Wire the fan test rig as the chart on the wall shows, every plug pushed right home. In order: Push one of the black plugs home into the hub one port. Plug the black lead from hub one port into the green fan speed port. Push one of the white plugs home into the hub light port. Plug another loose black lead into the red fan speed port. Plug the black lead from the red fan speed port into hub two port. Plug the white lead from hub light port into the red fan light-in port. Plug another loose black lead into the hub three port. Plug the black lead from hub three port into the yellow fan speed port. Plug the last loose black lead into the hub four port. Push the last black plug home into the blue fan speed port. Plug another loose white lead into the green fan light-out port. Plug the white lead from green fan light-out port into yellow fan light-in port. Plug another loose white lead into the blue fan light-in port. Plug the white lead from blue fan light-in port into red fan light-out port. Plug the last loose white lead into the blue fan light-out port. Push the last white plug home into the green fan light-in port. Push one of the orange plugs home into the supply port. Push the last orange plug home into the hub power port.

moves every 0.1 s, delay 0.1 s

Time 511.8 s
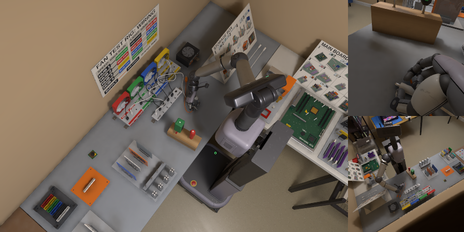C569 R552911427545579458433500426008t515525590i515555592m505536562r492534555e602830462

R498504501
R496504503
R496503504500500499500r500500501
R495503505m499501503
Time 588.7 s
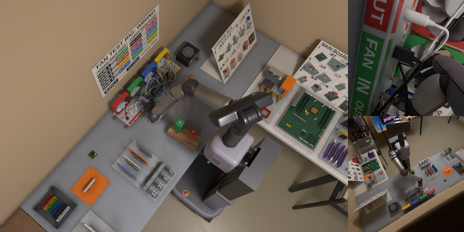C569 R475900441522555581405492532001t514529590i516547591m505538553r492536546e535820415

R500501501
Re496498495
R501501499
R500501499
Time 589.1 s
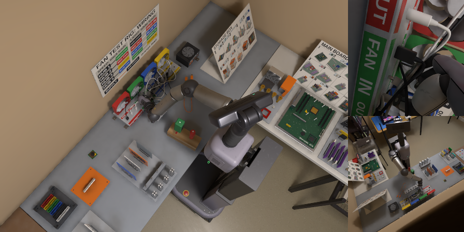C569 R475900441522555581405492532001t514529590i516547591m505538553r492536546e535820414

R500502499
Rt503519489i503482488
Rt504522486i504480485
Rt505524483i505477481
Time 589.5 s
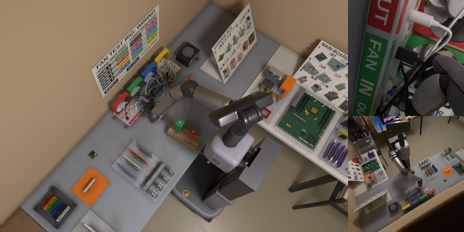C569 R475901441522555581405492532001t513529590i516547591m505538553r492536546e534820413

Rt506527480i506475478
Rt507529476i507473474
Rt508531472i508472470
R500500498501500500500
R499500495501500501500
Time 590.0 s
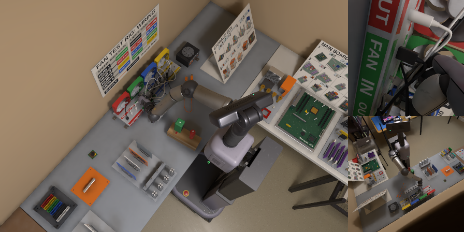C569 R475901441522555581405492532000t513531590i516548592m505538553r492536546e534820413

R499501494t508530472
R499501494
R499502495500500501500
R500504497501500502500
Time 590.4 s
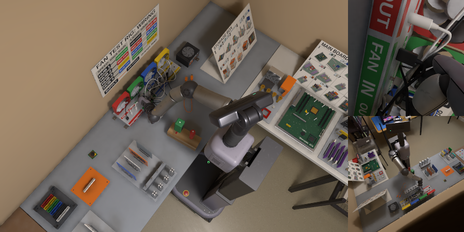C569 R475901440522554581406491532000t512532590i515549592m505538553r492536546e534820412

R500506498
R501507498501500502500
R501508498
R501509498
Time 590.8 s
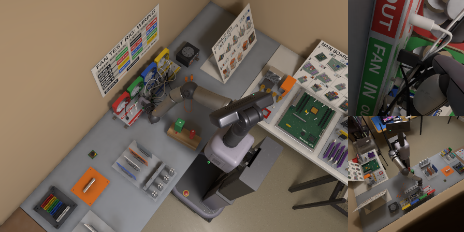C569 R475901440521554582406488532000t510533589i515550591m505538553r492536546e533821412

R501509498499500500500
R501508497
hold
Rt512527474i509468470
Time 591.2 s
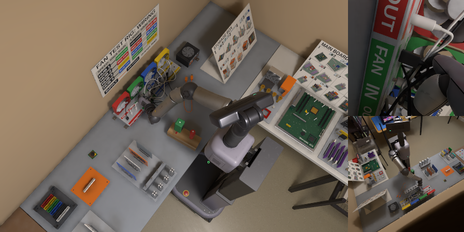C569 R475902440520554582406487532000t509534588i515551591m505538553r492536546e533822412

hold
hold
hold
hold
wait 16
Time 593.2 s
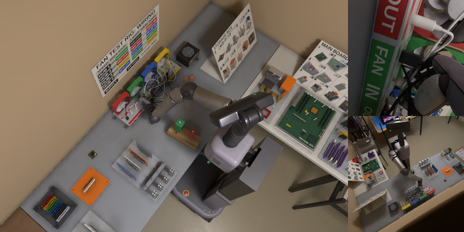C569 R475902440520554582406487532000t509535588i515551591m505538553r492536546e533822412

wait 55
R502507496
R503507494
R503508493
R503508492
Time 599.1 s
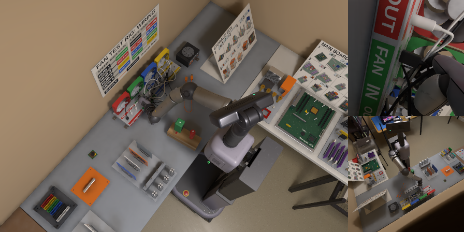C569 R475902440520554582406486532000t509535588i515551591m505538553r492536546e533822412

R503509493
hold
hold
R502508495
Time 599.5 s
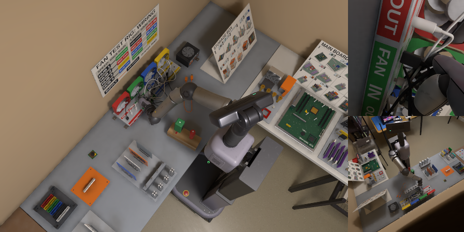C569 R475903439520554582406486532000t508536588i515552591m505538553r492536546e533822411

hold
hold
hold
hold
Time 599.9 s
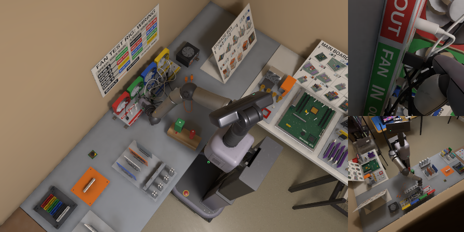C569 R475903439520554582406486532000t509536588i515552591m505538553r492536546e533823411

R501502497t511523478i508469474m500500501r500500501
R501500499t508513490i504478487m500499504r500499504
R501499499t506496500i501495498m500500506r500497506
R501499499499500499500t505490502i499502500m500499508r500498508
R501496499492499499500t505490501i499504500
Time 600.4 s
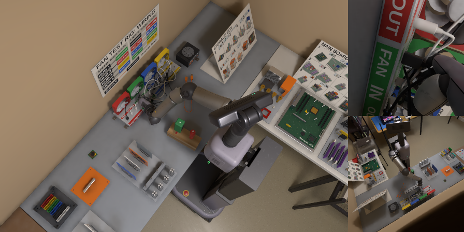C569 R475903439520554582406487532000t510533589i516551591m505537556r492535550e533822411

R500492501485499499500t504491501i499504500
R499488501480499500500t503493501i499503500e513477525
R499488501478499500500i500501500m500500501r500500501e517477527
R499489501477499500500t500499501i500499500e518481527
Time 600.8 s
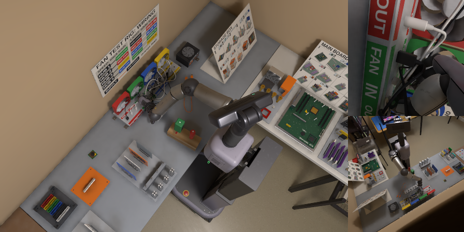C569 R475902439520564574406492533010t516523590i514555591m505537562r492534555e536817416

R499490502478499500500t498502500
R499492501484499500500t498503500
hold
hold
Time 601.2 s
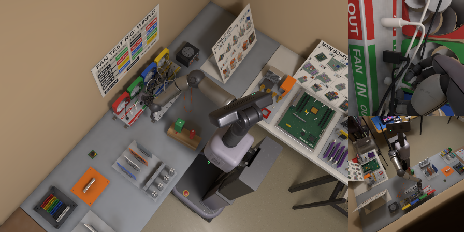C569 R475899439519581556406499533010t515523591i515554591m505536562r492533555e541811423

Rt500503500i500496500
Rt500504500
Ri500495500
Rt500503500i501495500
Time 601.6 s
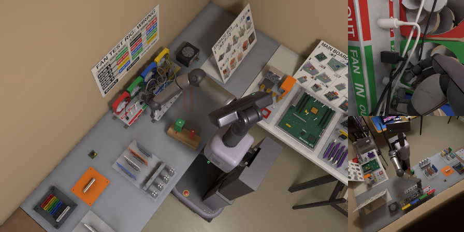C569 R474899439518582554405500532006t514526591i515552592m505536562r492533556e542811424

hold
Rt500502500
Rt500503500i500499500
Rt500501500
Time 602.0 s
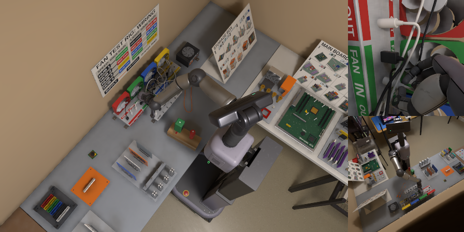C569 R474899439518582554405500532000t515530591i516547592m505536562r492533556e542811424

Rt500501499i500497499m500500499r500500499
Rt500502499i499500500m499500500r500501500
Rt500503499i500497499
Rt501506497i501495497m500500498r500500498
R501500499t501508496i501493496
R501502499501500501500t501506497i501494497m501500497
R501505498501500502500t501505498i501495498m500500497r500500498
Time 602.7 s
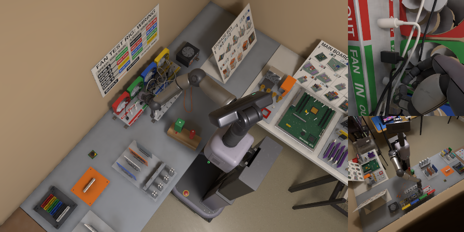C569 R474899439518582554405500532000t515532590i516546591m505536560r492534554e542811424

R501508498501500502500t501504498i501496498r500500498
R501510498500500502500m500500497r500500498
R501512499500500502500t501503499i501497499r500500498
R502513499500500502500t501504499i501496499m500500498r500500498
